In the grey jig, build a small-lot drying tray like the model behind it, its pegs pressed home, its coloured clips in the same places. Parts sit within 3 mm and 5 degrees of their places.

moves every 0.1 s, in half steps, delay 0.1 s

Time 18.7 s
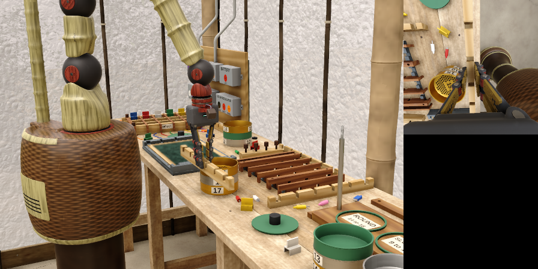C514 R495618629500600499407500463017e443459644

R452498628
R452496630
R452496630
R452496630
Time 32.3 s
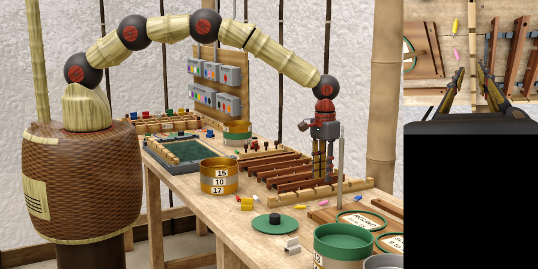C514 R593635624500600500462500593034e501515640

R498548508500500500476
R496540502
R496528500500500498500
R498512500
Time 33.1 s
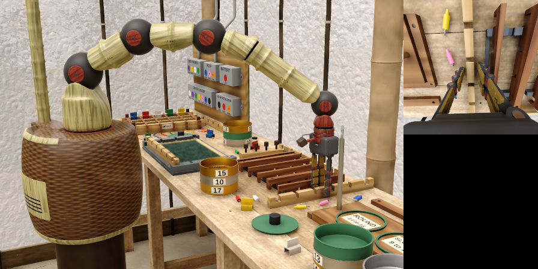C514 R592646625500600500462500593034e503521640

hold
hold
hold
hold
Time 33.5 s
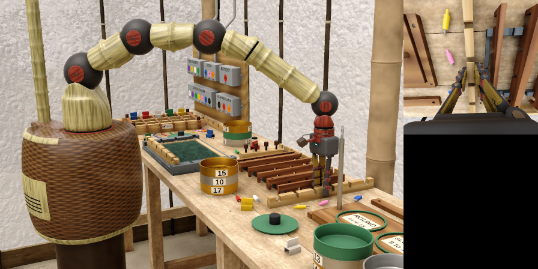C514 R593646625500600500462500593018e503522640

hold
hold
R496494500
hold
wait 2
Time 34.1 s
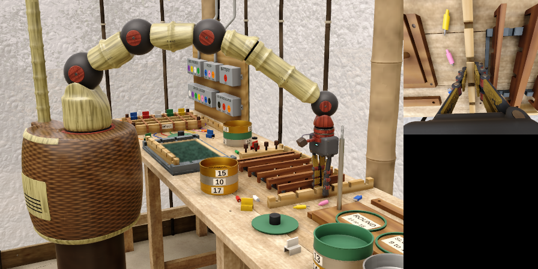C514 R592646625500600500462500593017e503521640

R496458500
R496418502
R494378504500502500500
R477372513500504502500
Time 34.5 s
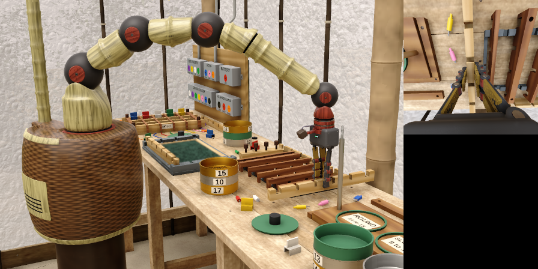C514 R592633626500600500463500593017e500512640

R449392534500510500500
R418424557500516500500
R391462571500524502500
R387482577502530502500
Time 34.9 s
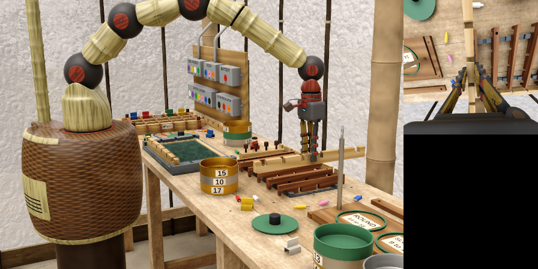C514 R581618633501600500470501596017e492496644

R386498583502534502500
R392500589502536502500
R400498598502540502500
R411496608502542502500
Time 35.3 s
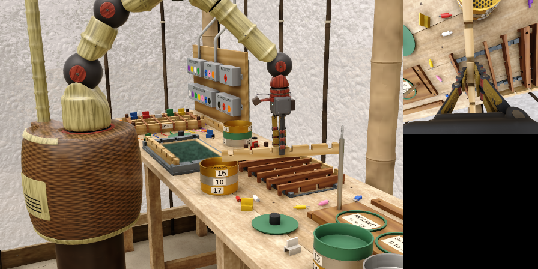C514 R559617650501600500494501600017e479481653

R423496617502544502500
R433496623502544502500
R437496625502546502500
R438496627502546502500
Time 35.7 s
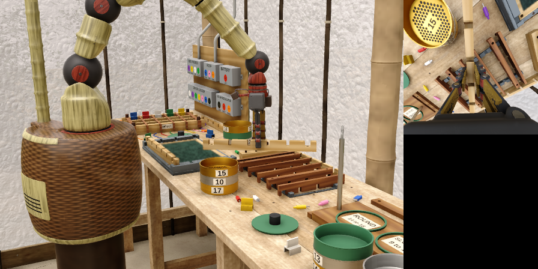C514 R544617674501600499525501597017e471474664

R438496627502546500500
R439496625502546500500
R439496625504546500500
R440496628504546500500
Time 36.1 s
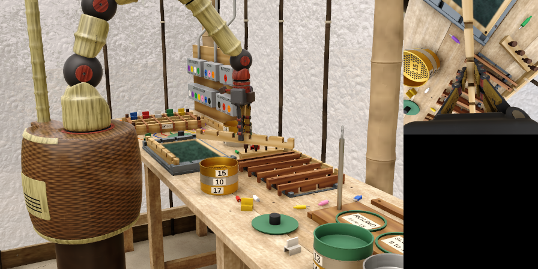C514 R532617699500600499555501584017e464471676

R440496628504544500500
R440496628502542502500
R438496627502540502500
R440496630502538500500
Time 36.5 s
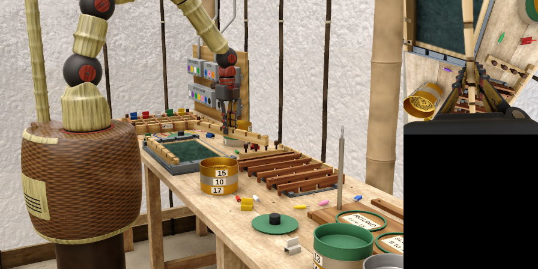C514 R521617724500600499577501563017e459470688

R440498628502534500500
R441502626502530500500
R445526614504524500500
R456552598504518500500
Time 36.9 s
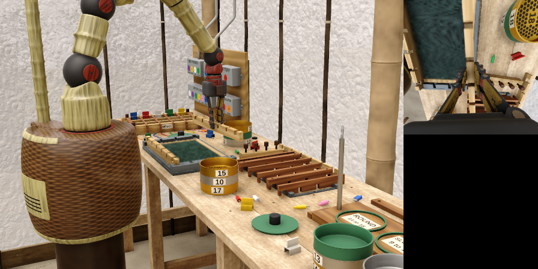C514 R508619752501600499591500542017e453473705

R471570561502510502500
R489566528502504500500
R500540504
R500512496
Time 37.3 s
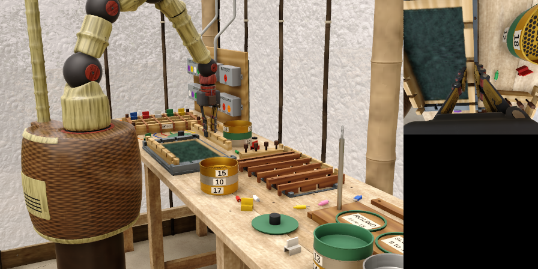C514 R504631761500600499593501538017e455481712

R500496496502500500500
hold
hold
R502500498494500500500
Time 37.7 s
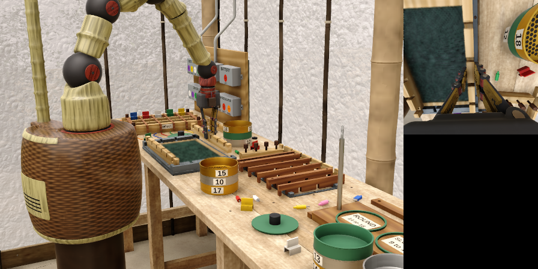C514 R504632760500600500593500537017e455482712

R502504496490502498500
R502512496
R500518498496500498500
R498518498
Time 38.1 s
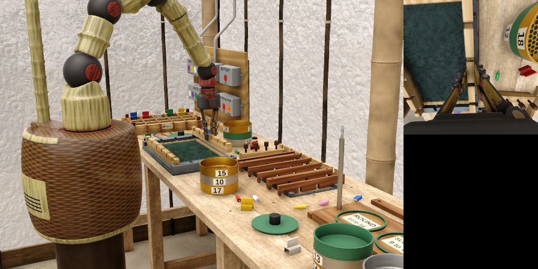C514 R504635760501600495593501537017e456484715

R498512502
R498504502
R498502502502500500500
R498506500504500500500
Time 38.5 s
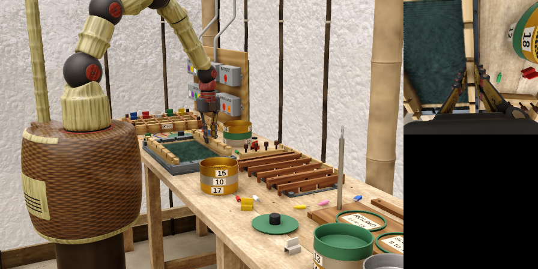C514 R504637760501600495593501537017e456486716

R500510500506500502500
R500512498508500502500
R498512498
R498504498
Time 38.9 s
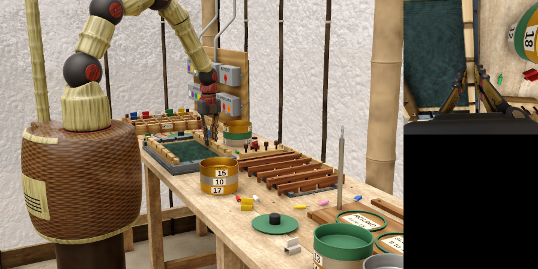C514 R504640760500600499593501537018e458487715

hold
hold
R498500498500500502511
hold
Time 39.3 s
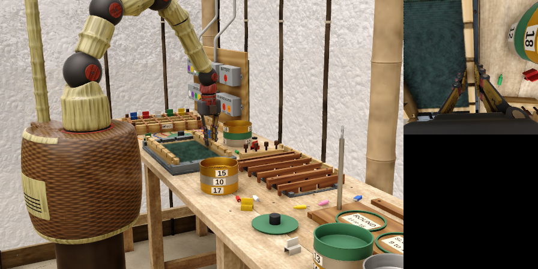C514 R504640760500600499593500537017e458487715

hold
hold
hold
hold
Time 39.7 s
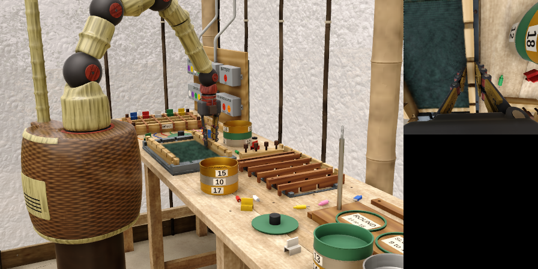C514 R504640760499600498593501537026e458488716

hold
hold
R498478498
R500442498
R516410489502500500493
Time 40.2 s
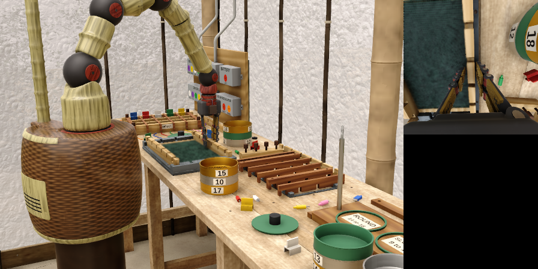C514 R504638760499600498593501537029e457485714

R543398472
R578418453500500500500
R609452441500500498500
R623486431
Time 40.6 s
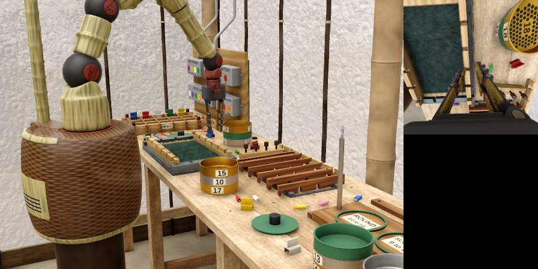C514 R512622756500600500593500537029e456477707

R625498429500500498500
R623498429500500496500
R623496427
R621496427500500496500
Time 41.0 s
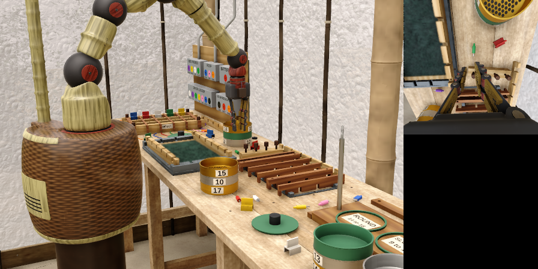C514 R540620741500600500593500537022e471484698

R623496429500500494500
R623498431
R621496431500500494500
R621496431502500496500
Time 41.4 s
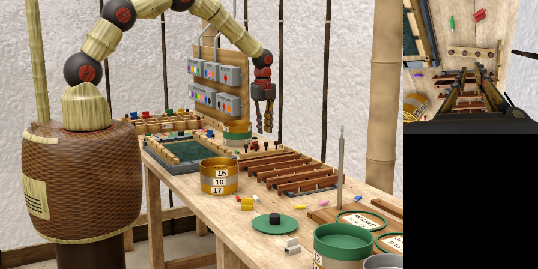C514 R562620729502600501593498537022e481490693

R621496431502500496500
R617508435500500496500
R611528439
R584548454500500496500
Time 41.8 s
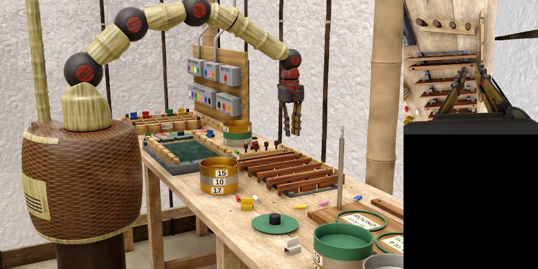C514 R587621715503600502593497537022e494504686

R547562472
R514552491
R498526500
hold
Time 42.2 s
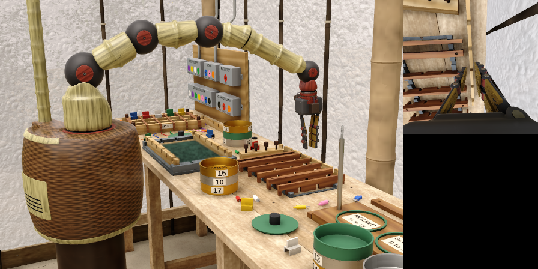C514 R599633708504600502593496537022e502520683

hold
hold
hold
hold
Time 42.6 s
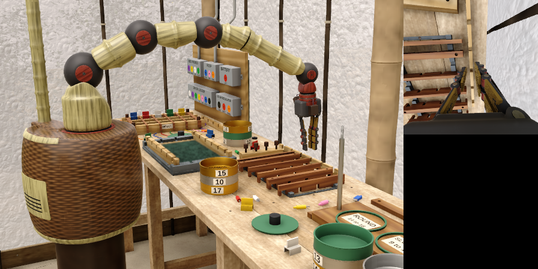C514 R599633709505600502593495537022e502520683

hold
hold
hold
R498514500
R500534502500498500500
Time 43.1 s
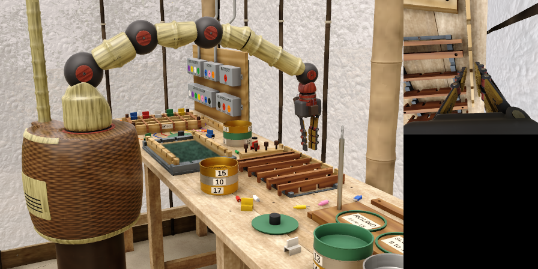C514 R599633709505600502593495537022e502520683

R498550502
R500546502500498498478
R498538500500500498500
R498526500
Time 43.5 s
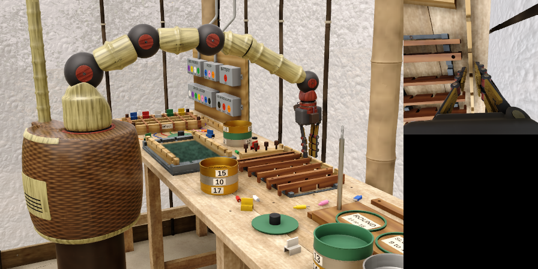C514 R600643709504600502592495538022e503529684

R498510500
hold
hold
hold
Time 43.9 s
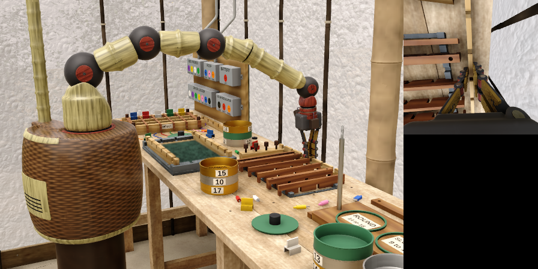C514 R600646709505600502592495538010e504530684

hold
hold
hold
R494494498
